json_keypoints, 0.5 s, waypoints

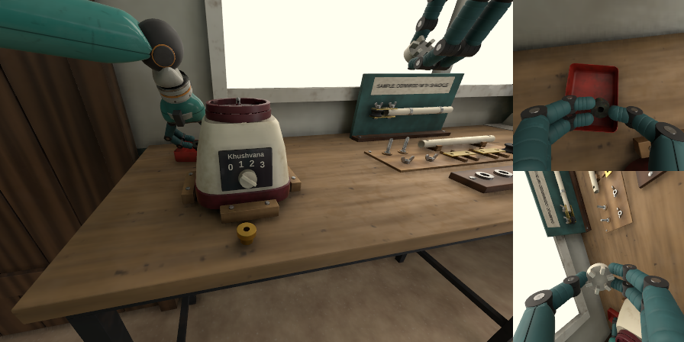R 555 -215 236, 71 4 -71, -71 3 -71, 27, tips 0 -22 145, 12 22 146, -12 22 146. L 667 198 37, 50 4 -87, 8 -100 0, 17, tips 0 21 130, 12 -12 131, -12 -13 131. Base. Head 4 27. Camera 191 7 205, 89 7 -45, 8 -100 0
{"right": {"points": [470.4, -219.5, 321.0, 571.9, -215.8, 252.9, 538.4, -214.4, 219.5], "thumb": [0.0, -22.5, 144.8], "index": [11.5, 21.7, 146.0], "middle": [-11.5, 22.3, 146.4]}, "left": {"points": [607.4, 193.5, 141.6, 668.4, 179.8, 37.5, 665.5, 216.3, 37.5], "thumb": [0.0, 20.9, 129.7], "index": [11.5, -12.1, 130.8], "middle": [-11.5, -13.4, 130.7]}, "base": [0.0, 0.0, 0.000], "head": [0.075, 0.463]}

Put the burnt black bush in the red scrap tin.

{"right": {"points": [470.3, -219.5, 321.6, 566.5, -215.6, 248.2, 543.6, -214.6, 225.3], "thumb": [0.0, 0.3, 135.4], "index": [11.5, 3.0, 139.3], "middle": [-11.5, 3.3, 139.4]}, "left": {"points": [607.4, 193.5, 133.6, 668.7, 176.4, 29.5, 665.3, 219.6, 29.5], "thumb": [0.0, 25.1, 129.9], "index": [11.5, -16.2, 130.9], "middle": [-11.5, -17.6, 130.8]}, "base": [-0.1, 0.1, 0.000], "head": [0.078, 0.460]}
